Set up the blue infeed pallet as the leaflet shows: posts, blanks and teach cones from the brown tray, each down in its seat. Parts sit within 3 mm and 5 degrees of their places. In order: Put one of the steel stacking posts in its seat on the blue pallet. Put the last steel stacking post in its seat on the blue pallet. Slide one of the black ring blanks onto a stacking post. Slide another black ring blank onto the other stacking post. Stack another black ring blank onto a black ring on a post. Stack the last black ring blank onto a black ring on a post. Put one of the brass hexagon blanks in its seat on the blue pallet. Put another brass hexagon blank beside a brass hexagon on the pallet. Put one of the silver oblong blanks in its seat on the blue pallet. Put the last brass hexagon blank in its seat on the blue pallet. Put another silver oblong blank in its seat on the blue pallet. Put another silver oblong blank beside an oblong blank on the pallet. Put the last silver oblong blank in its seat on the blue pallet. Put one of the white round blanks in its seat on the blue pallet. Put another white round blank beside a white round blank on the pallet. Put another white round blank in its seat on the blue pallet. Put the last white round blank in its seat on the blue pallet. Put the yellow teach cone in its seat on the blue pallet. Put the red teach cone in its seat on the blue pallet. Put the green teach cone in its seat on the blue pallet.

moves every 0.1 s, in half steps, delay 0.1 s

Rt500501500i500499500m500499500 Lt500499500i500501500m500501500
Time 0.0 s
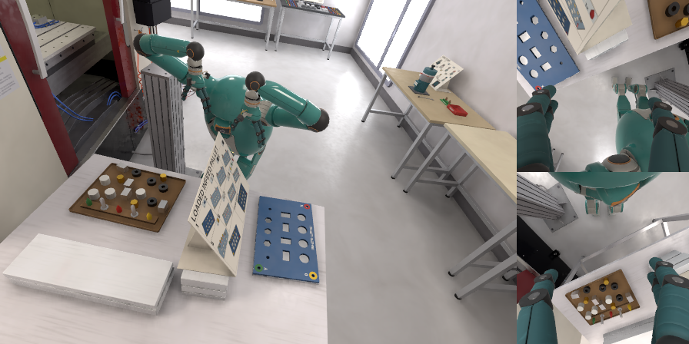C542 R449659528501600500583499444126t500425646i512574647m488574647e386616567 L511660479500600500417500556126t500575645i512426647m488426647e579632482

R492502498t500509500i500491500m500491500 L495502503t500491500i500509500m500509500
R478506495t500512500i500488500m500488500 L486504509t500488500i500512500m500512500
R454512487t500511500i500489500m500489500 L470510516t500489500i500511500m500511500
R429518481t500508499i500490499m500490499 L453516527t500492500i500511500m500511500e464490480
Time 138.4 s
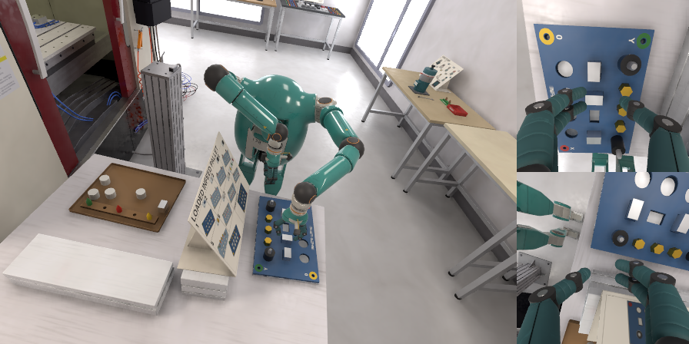C542 R536696459500600500525500403035t500474645i512525646m488525646e476605483 L560709396500600500400500508046t500532645i512469647m488469646e609641451

R413460546501474502500
R412462548501474502500
R412462548503474501500e409482558
R411462547503474501500e413486565
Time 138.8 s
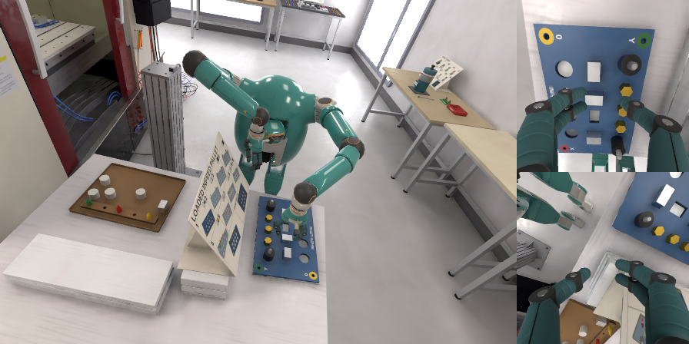C542 R517687469500600499544500410035t500474645i512526646m488525646e456599493 L560709396500600500400500508046t500532645i512469647m488469646e610641451

R413462546503474501500e415492571
R408468542502472499500
R406472531500470500500
R400488514501470502500
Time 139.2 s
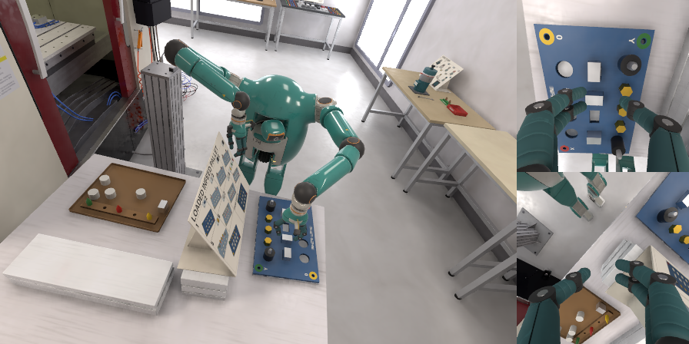C542 R497680479501600500561499421035t500474645i512526646m488525646e436598509 L560709396500600500400500508046t500532645i512469647m488469646e610641451

R400500492501468502500
R406516472503468501500e452534544
R412528454501470502500e468530525
R420538442500472500500e480528506
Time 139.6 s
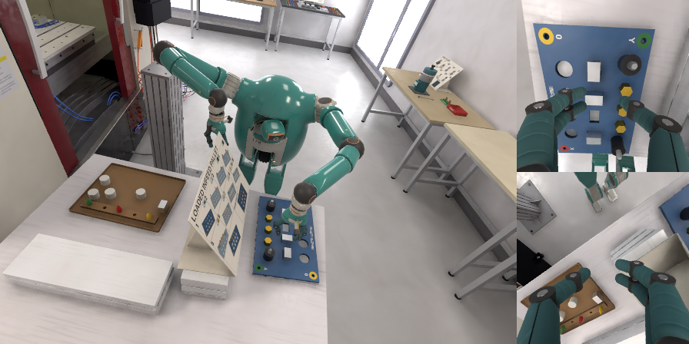C542 R476681476500600501578500437035t500474645i512526646m488525646e421605523 L560709396500600500400500508046t500532645i512469647m488469646e610641451

R427542437500472500500
R429544433498472501500
R429544433498474501500 L500500500
R429546433498474501500
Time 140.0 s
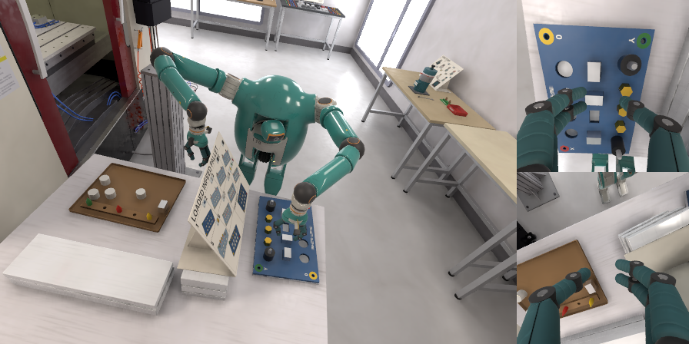C542 R460690463500600501589500454035t500474645i512526646m488525646e418612522 L560709396500600500400500508046t500532645i512469647m488469646e610641451

R429546433498474501500
R428544432498474501500
R429544433498474501500e510528463
R429548433498474501500e513532461
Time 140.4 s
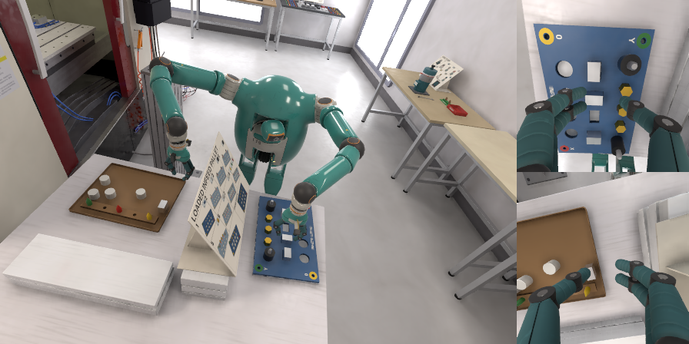C542 R444700448500600501596500472035t500474645i512526646m488525646e418619516 L560709396500600500400500508046t500532645i512469647m488469646e610641451

R435552439498476501500e514538458
R448568452498480501500e513544461
R463582467498486501500e511550465
R480562480
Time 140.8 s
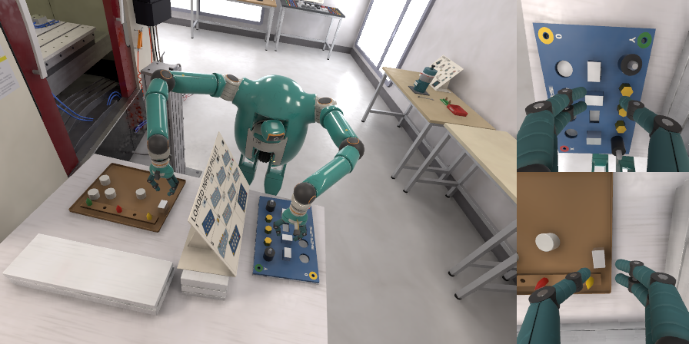C542 R430716436500600501599500489035t500474645i512526646m488525646e421630505 L560709396500600500400500508046t500532645i512469647m488469646e610641451

R494542494498498501500
R500524500
hold
hold
